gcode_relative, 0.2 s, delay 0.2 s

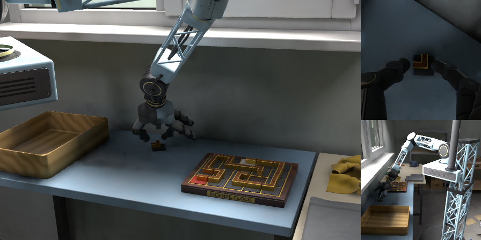R 610 351 50, 21 50 -84, 93 -36 1, 38, tips 0 -32 176, 30 123 158, 0 29 178, -30 125 157. Camera -61 -992 624, 47 82 -33, 86 -51 -3

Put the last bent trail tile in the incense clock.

G91 G1 X0.2 Y-0.7 Z-8.1 A0.0 B0.0 C0.0 S38.3
